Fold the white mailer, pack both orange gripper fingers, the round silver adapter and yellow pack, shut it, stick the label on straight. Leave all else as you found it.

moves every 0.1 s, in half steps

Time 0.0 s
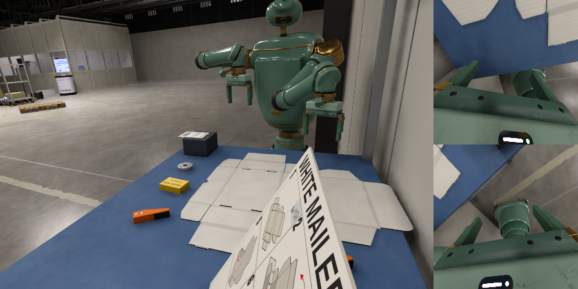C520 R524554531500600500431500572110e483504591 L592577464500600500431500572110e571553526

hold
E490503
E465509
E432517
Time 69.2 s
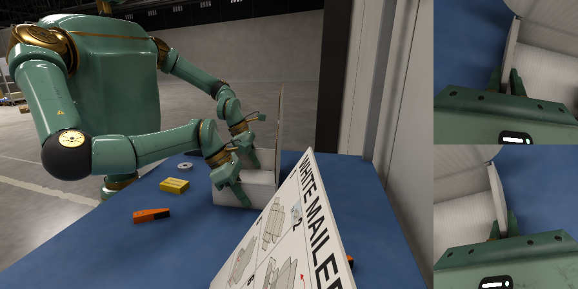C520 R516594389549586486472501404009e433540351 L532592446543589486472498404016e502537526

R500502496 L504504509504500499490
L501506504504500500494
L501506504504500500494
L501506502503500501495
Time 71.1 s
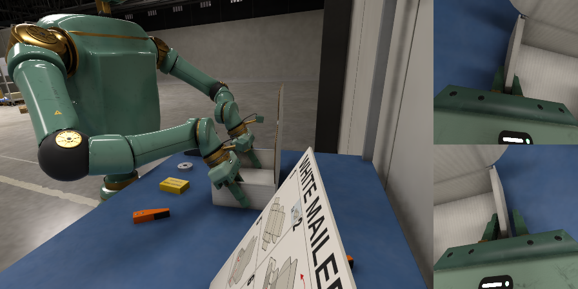C520 R516593388551584485472500404030e432540350 L533594446548586485472500404010e501538526

L501530504
hold
hold
R503494501501500502500 L501526504499500492521
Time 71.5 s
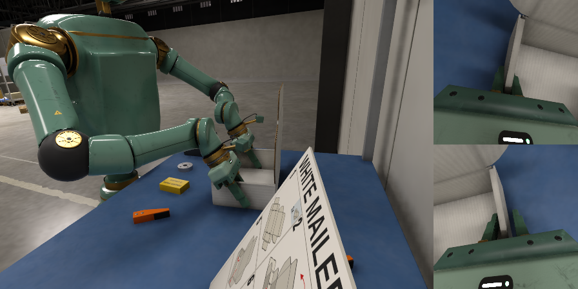C520 R516593388551585485472500404030e432540350 L533594446548586486472500404010e501538526

R503468501501500504500 L501512504
R500438500502500506500 L501494504498500494500
R500416500501500508500 L501462502499500496500
R498410501502500510500 L500430500500500500500e517470504
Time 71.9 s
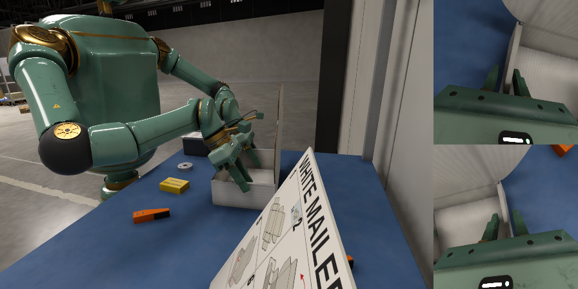C520 R516579388547587486472500404030e434536348 L533589447548586486472500404031e501538527

R498424501504500509500 L499410498501500504500e525458499
R498444501503500507500 L500406500501500508500e526456496
R498470501 L498420501501500508500e522462496
L498440501502500506500
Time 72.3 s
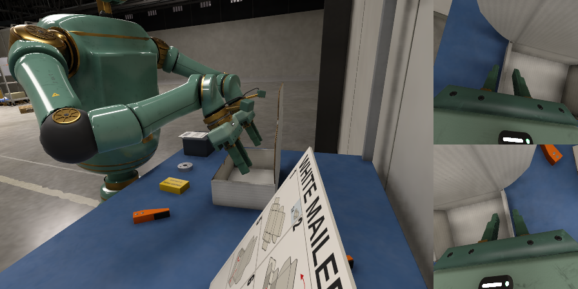C520 R515569388544589487472500404030e438530347 L533571447544589487472500404031e506529527

L498468501
L499488498
hold
L500500500
hold
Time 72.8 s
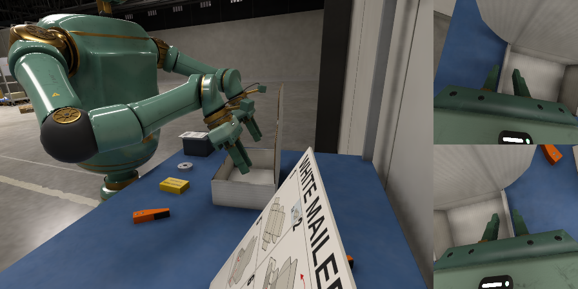C520 R515569388544589487472500404030e438530347 L533569447544589487472500404031e508527526

hold
R498500501
R496500501
hold
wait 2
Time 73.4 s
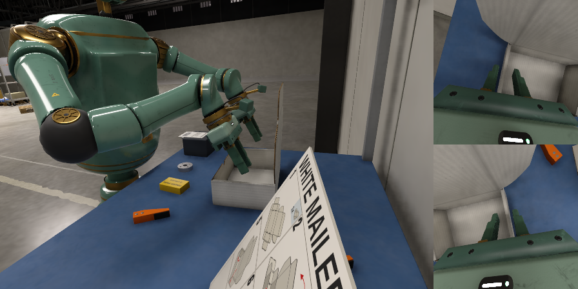C520 R515569389544589487472500404030e438530347 L533569447544589487472500404031e508527526

R464502495503494507522 L473504502508522503540
R427506487506488515500 L445506502518546508540
R400508480507484519500 L425508501525562510540
R389510478508482521500 L417508502528570511518
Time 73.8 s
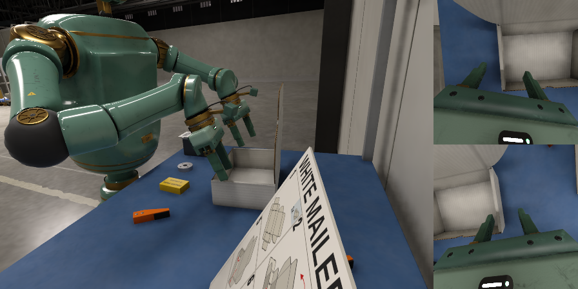C520 R499571385536593494481501402052e429528340 L521570447534593486441510420088e508526527

R387512479510482522500 L415510502525574510500
R383512480511482524500 L415512502521576511500
R383512480511480524500 L413512503519578512500
R385512479512480521500 L415510502518576513500
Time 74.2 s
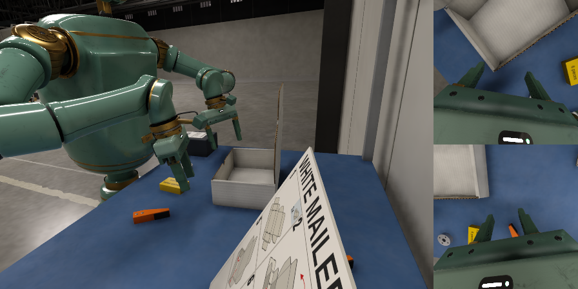C520 R476573381521598505494507400052e412523331 L503573448519597486407514466088e508527526

R384512476513480523500 L415510502513578512500
R383510474515480522500 L415510502509578512500e490520491
R382510476515478522500 L413512503507578512500e489526489
R387510479514480520500 L413510503504578511500e488524485
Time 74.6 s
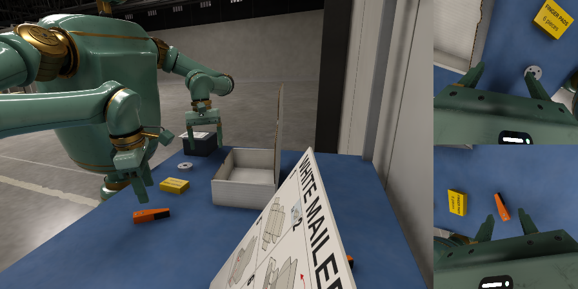C520 R451576376505598517507517402052e392513326 L485575448503599486403506523088e506530524

R409508485512484515500 L415510502502578510500e486526486
R433504493508490510500 L419510501498574511500
R461502498505494507500 L432510502498562511500
L454506503498544507500
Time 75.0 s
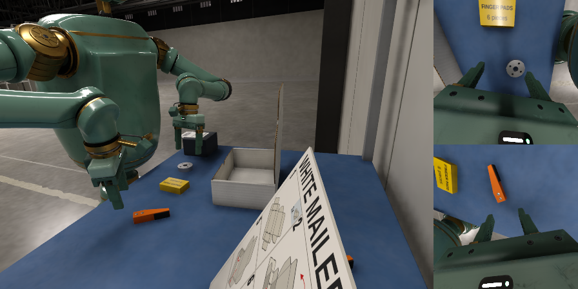C520 R440577374498598522512522403052e381505326 L471577448491599487423501564088e504535521

L475502501500524504500
R500500500 L490500502499508503500
L498500501
hold
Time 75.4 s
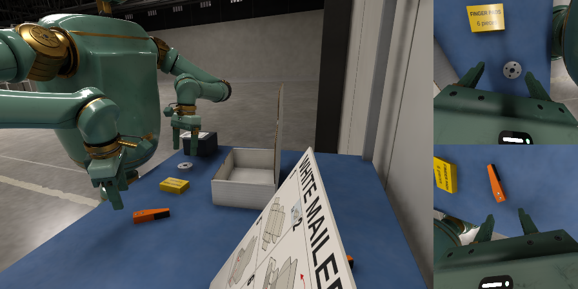C520 R440577374497597522512522403052e381505326 L468578448487598488430500572088e503536520

B500500501
B499499511
B497498528
B496496543
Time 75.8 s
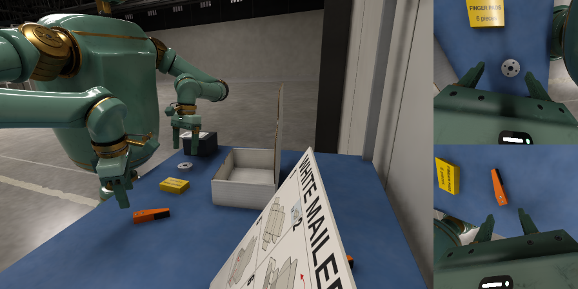C520 R444577376496597522517523404052e386505325 L467578452488598487426500568088e500536524

B495496548
B496496542
B497497526
hold
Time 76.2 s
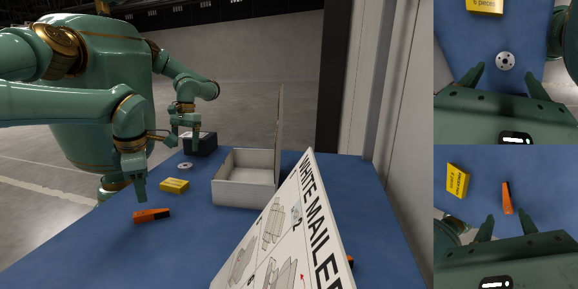C520 R450577380494597521527522406052e400505323 L467578458489598486420500560088e491536534

hold
hold
hold
R499524504500506500500 L497522496
R500550510500510500500 L496548493
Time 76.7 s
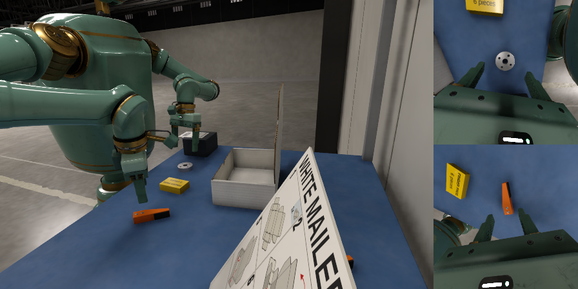C520 R450579380494597522525522406052e400506323 L466579457489598486420500560088e490537534

R501566512500510500500 L494564493
R500568510 L495566495
R498558509 L495556497
R497540505500502500460 L497540497500500498460
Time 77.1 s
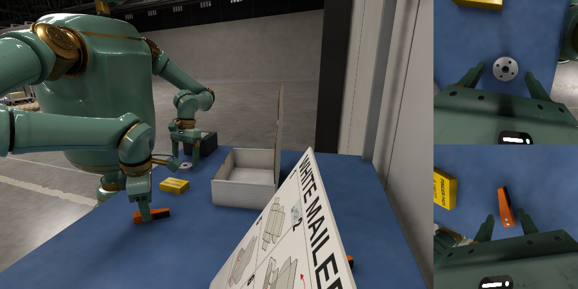C520 R450592382495597522521523405052e402514325 L466593456489598486420499560088e483545535

R498524500500502500460 L500522498500500498460
R498514502500500498460 L500508500498500500460
R500508500500500498490 L500504500500500500490
R500508500500500500490 L500504500500500500490
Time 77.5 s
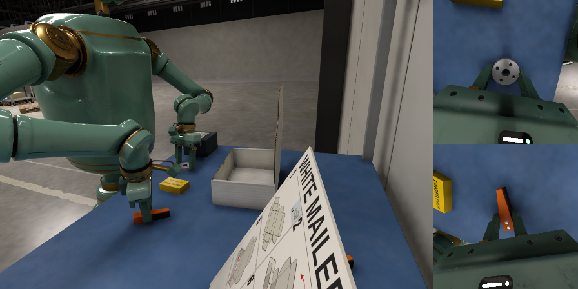C520 R450595383496597522520522405026e403515325 L466595456489598486420500560055e482546535

R500508500500500500490 L500504500500500500490
hold
hold
hold
R503470493 L503468503500498500500e510490500
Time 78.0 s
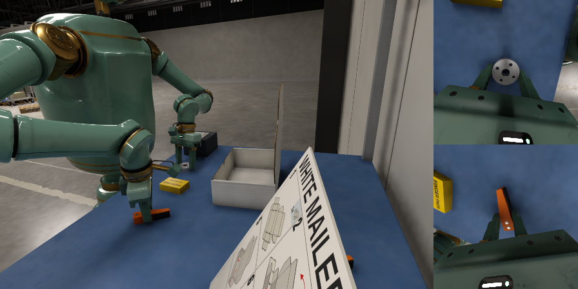C520 R450595383495597522520522405026e403515325 L466595456489598486420500560055e482546535

R513432485498504500500 L509434502500494500500
R542418475492516502490 L529418494504476499500
R572428462486528503490 L550422483506454499500
R594436453484534503490 L566428476508440500500
